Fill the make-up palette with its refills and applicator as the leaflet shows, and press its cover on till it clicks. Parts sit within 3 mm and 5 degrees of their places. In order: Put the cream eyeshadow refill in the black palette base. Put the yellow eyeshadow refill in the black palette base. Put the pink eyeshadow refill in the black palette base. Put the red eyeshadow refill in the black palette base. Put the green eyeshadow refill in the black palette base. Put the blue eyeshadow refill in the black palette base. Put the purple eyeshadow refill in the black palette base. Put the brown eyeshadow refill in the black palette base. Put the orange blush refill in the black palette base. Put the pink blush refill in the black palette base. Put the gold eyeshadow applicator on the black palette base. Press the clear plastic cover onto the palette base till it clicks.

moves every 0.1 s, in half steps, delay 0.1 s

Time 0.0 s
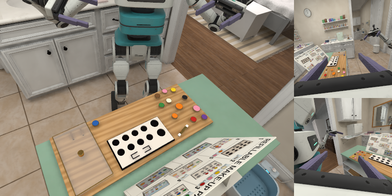C550 R447599451598516490486527405128e385641511 L574591447423519440439502579128e624637535

hold
B501500504
B502500513
B504500527
R502500499 B507500540
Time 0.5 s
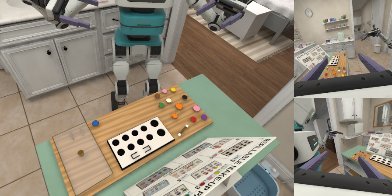C550 R451599448598516494490527404128e386641505 L578591449425519436436502576128e625637539

L503500501 B509500551
B510501560
R502500499 B511501568
L501500502 B512501573
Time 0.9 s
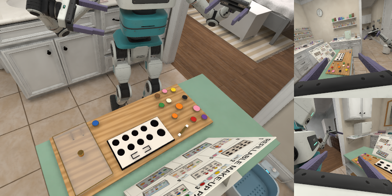C550 R469599437598516512507527404128e395641481 L593591460438519424423502564128e623637557

B513501574
B513501574
B512501571
R500500500500500500500 B511501566
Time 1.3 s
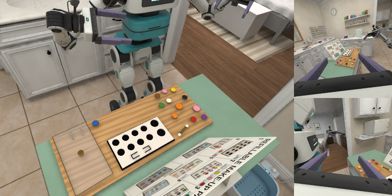C550 R497600426592516536531527409128e411641453 L611591480458519411410502543128e617637578

B509500558
B508500549
R498500501 B506500537
R498500501 L499500498 B504500525
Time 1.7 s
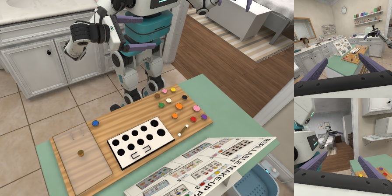C550 R512600423586517548543527414128e426641437 L618591491470519406405502531128e611637592

B502500511
R496500500 L499500498
L499500498
hold
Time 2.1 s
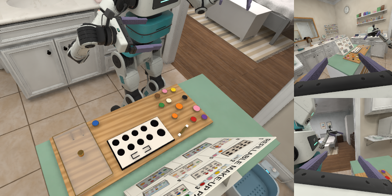C550 R513600423586516549544527414128e428641435 L619591493472519406404502529128e610637593

hold
R514520488498504505460
R529542473498510513460
R540560460495514521460
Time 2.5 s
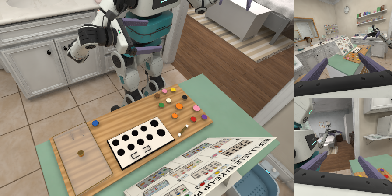C550 R516604420586521546540528413128e428641435 L619591493472519406404502529128e610637593

R548572454494518526500
R551574452492522527460
R548572454492522527460
R543566458491522530464
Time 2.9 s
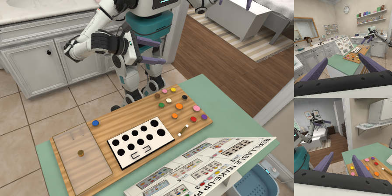C550 R527620410586540533522530407057e426636431 L619591493472519406404502529128e610637593

R539558463491522530500
R534550466491522530500
R531546469493524529500
R529540473492524527500
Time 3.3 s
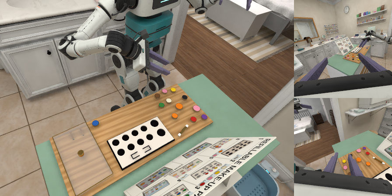C550 R535631403578560517500527404041e424626424 L619591493472519406404502529128e610637593

R524534478492522527500
R520528482493520529500
R516526483493522529500e535464456
R514526483492524527500
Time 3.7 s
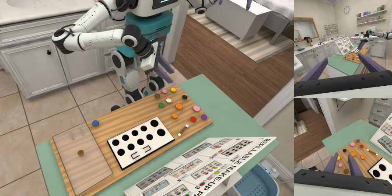C550 R539639399565576501480519404041e427613415 L619591493472519406404502529128e610637593

R517530484492522527500
R517538484493520529500
R515546485493520529500
R513558486493518524500
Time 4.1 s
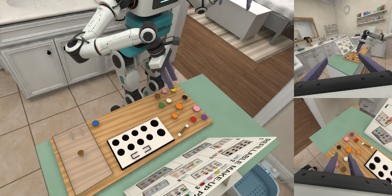C550 R543647395546588488462507408041e443619407 L619591493472519406404502529128e610637593

R510568490493516520500
R506562494495510512500
R504544498498504505500
R500522500
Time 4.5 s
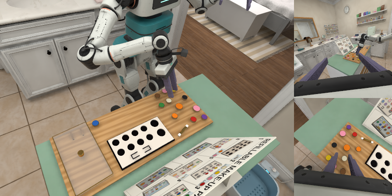C550 R544660394536592482455500411041e450624407 L619591493472519406404502529128e610637593

hold
R500500500
R500500500
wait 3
R494518489
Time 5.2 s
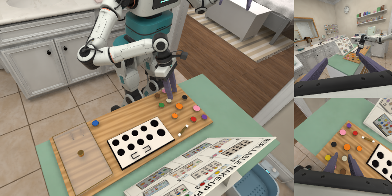C550 R544660394536592482455500411041e450624408 L619591493472519406404502529128e610637593

R490538482
R493544488
R497538495
R499524498
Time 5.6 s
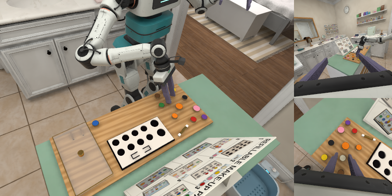C550 R543668391536592482455500411041e446626409 L619591493472519406404502529128e610637593

hold
hold
R501498502500500500460
R500500500500500500460
R500500500500500500460
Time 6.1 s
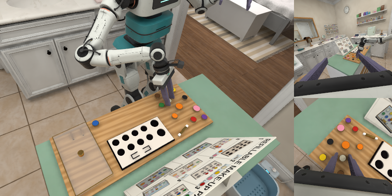C550 R543670391536592482455500411041e446626410 L619591493472519406404502529128e610637593

hold
R500500500500500500467
hold
R500496500
R499476498
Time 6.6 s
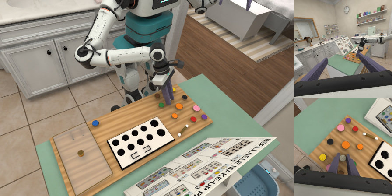C550 R543670391536592482455500411026e446626410 L619591493472519406404502529128e610637593

R494452494500502500500
R480438479500510500500
R460438460500520500500
R442456443500526500500
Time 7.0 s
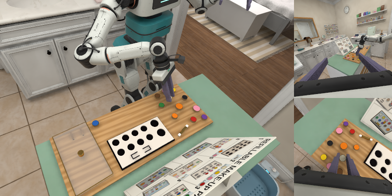C550 R539658387535591479448500415026e445621408 L619591493472519406404502529128e610637593

R431478431500532500500
R426492426500534500500
R426498426500534500500
R426500426498534501500
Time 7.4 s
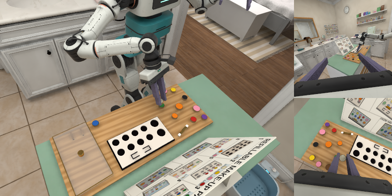C550 R523655371529592472429501430026e434613410 L619591493472519406404502529128e610637593

R425500425498534501500
R425500425498534501500
R426500426500534500500
R426498426500536500500
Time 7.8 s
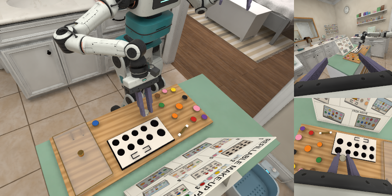C550 R509655357521591466415500448026e427606412 L619591493472519406404502529128e610637593

R426500426498534501500
R426502426498534501500
R428508430498534501500
R436522437498530501500
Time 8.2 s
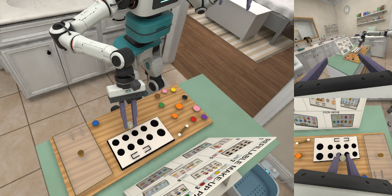C550 R493655341512592462404501471026e426605413 L619591493472519406404502529128e610637593

R450536450500524500500
R470540471500514500500
R489536488
R498520496
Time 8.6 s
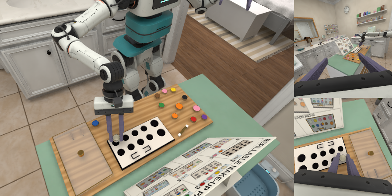C550 R483662331506592461401501486026e428607412 L619591493472519406404502529128e610637593

R500506500499500503500
hold
R501500502500500500500
hold
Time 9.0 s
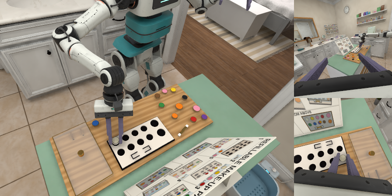C550 R483664331505591460401499486026e428608412 L619591493472519406404502529128e610637593

hold
hold
R501508502
R501514502
R501514502
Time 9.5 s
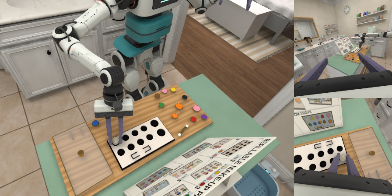C550 R483665332505591460401500486026e428608413 L619591493472519406404502529128e610637593

R500512500
R500512500
R500512500
R500508500
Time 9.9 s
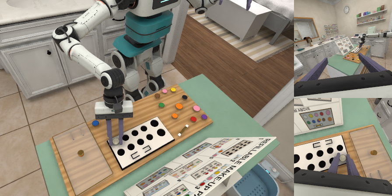C550 R483668332505591460401500486026e428609413 L619591493472519406404502529128e610637593

hold
hold
R500502500500500500500
hold
hold
hold
R500500500
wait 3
R500500500500500500510
R500500500500500500507
hold
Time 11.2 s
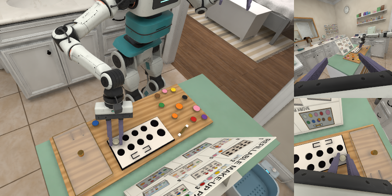C550 R484668332506591460401500486026e427609413 L619591493472519406404502529128e610637593

hold
hold
hold
R500496500
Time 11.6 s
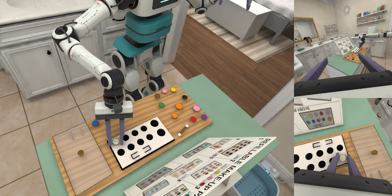C550 R484668332506591460401500486033e427608413 L619591493472519406404502529128e610637593

R501476502
R507452510500498500509
R526442531500492500500
R547446554501486502500
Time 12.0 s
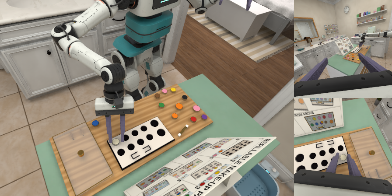C550 R487658336507591460402500482041e426606413 L619591493472519406404502529128e610637593

R561466571503482501500
R570486578502480499500
R570498583502478499500
R572502584502478499500
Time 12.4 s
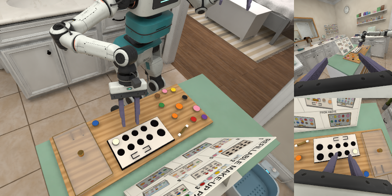C550 R500654351512591461405500469042e427605413 L619591493472519406404502529128e610637593

R571502582502478499500
R571500582500478500500
R571500582500478500500
R571502582503478501500
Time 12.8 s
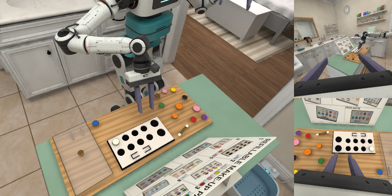C550 R516655370518591464411500454042e433612410 L619591493472519406404502529128e610637593

R571500582503478501500
R572500584502480499500
R571500582500480500500
R571502582500478500500
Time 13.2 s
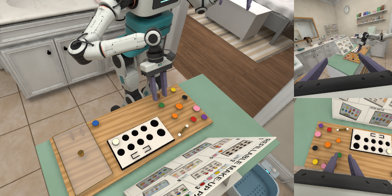C550 R533654390524592468421499439042e446621407 L619591493472519406404502529128e610637593

R571504582502478499500e570522487
R571508580502480499500e569512488
R561520571502482499500
R550534559502484499500
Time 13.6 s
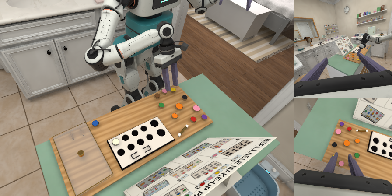C550 R546657405528592472430500429042e461625405 L619591493472519406404502529128e610637593

R531542536500490500500
R512538514500496500500
R502522504
hold
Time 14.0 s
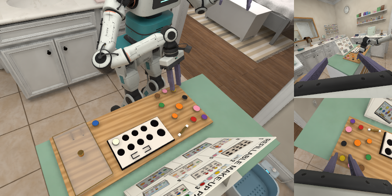C550 R550664410529592473433500426042e464629407 L619591493472519406404502529128e610637593

hold
hold
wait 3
R500512500
R500524500
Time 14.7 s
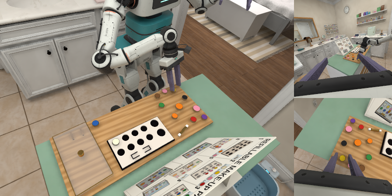C550 R550665410529592473433500426042e463629407 L619591493472519406404502529128e610637593

R500526500
R500522500
R500512500
R500504500
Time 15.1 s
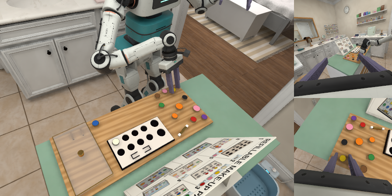C550 R550669410529592473433500426042e462631408 L619591493472519406404502529128e610637593

hold
R500500500500500500460
R500500500500500500460
R500500500500500500460
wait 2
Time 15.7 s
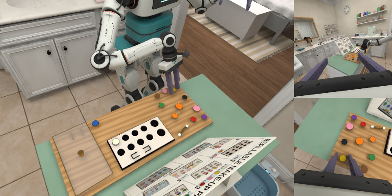C550 R550670410529592473433500426027e462631408 L619591493472519406404502529128e610637593

R500500500500500500473
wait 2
R499484498
R498460496
R486440483500506500500
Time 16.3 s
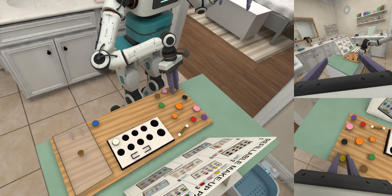C550 R550666409530592473433500426026e462629407 L619591493472519406404502529128e610637593

R467432461500516500500e486454478
R450444436500526500500e461442478
R437468421500534500500
R430488413500536500500
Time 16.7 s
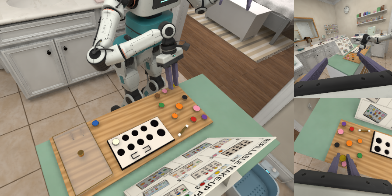C550 R540654397524592468421500439026e455620404 L619591493472519406404502529128e610637593

R427498412500536500500
R428500414500538500500
R429500411500538500500
R429500411498536501500
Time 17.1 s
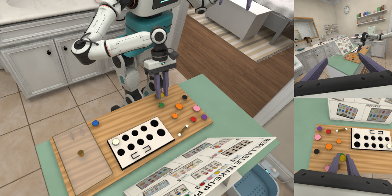C550 R525654377515592463407501464026e443614406 L619591493472519406404502529128e610637593

R428500414498536501500
R428498414498536501500
R430498413500536500500
R430502413500536500500
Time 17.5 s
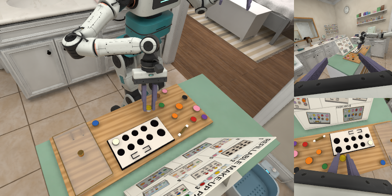C550 R511654360505592461401500487026e437610407 L619591493472519406404502529128e610637593

R430504413498538501500
R433512418498534501500
R443528428498530501500
R459540449498522501500
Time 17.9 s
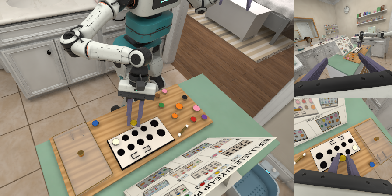C550 R496656342495592461401500513026e437610407 L619591493472519406404502529128e610637593

R480544475498510501500
R495534491
R500516500498500501500
hold
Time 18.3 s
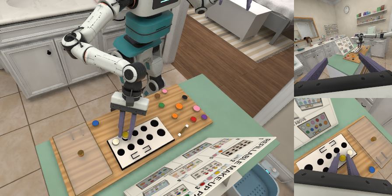C550 R492664337492592461402500521026e437611407 L619591493472519406404502529128e610637593

hold
R500500500
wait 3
R500506500
R498512501
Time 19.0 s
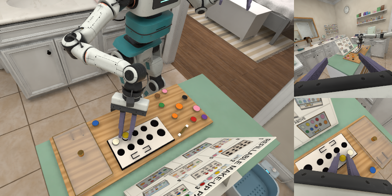C550 R492664337492592461402500521026e437611408 L619591493472519406404502529128e610637593

R498514501
R500512500
R500512500
R500512500
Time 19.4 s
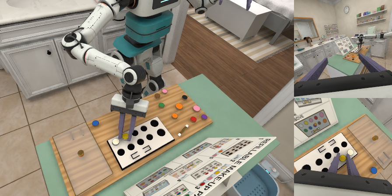C550 R492667337492592461402500521026e437612408 L619591493472519406404502529128e610637593

R500508500
hold
hold
R500500500
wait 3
R500502500500500500510
R500502500500500500507
hold
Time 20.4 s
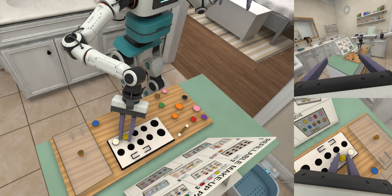C550 R492668337492592461402500521026e437612408 L619591493472519406404502529128e610637593

hold
R500498500
R501482502
R505460504500498500509
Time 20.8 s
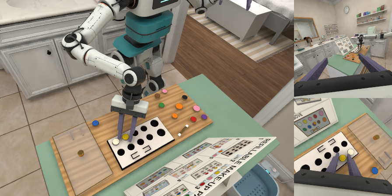C550 R492666337492592461402500521033e437612408 L619591493472519406404502529128e610637593

R519448526500488500500
R538450554500476500500
R550464571500470500500
R553484578502466499500
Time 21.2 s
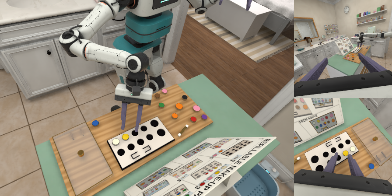C550 R500656350499591460400500502042e435609408 L619591493472519406404502529128e610637593

R554498580503464501500
R554502580501464502500
R556502583502464499500
R555500581502466499500
